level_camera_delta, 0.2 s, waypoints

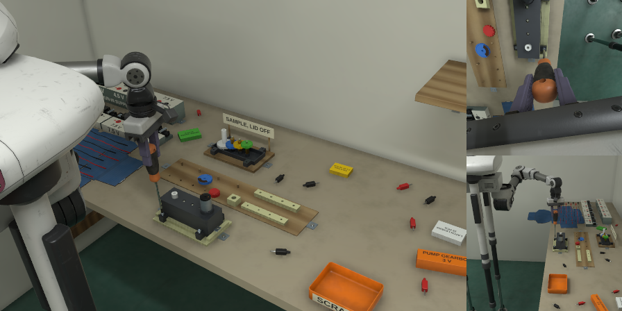R -239 686 1067, 1 100 -1, -37 -1 -93, 31. Camera 892, -3 55 84, 100 6 0

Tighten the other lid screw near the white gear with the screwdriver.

R500505501500522500491
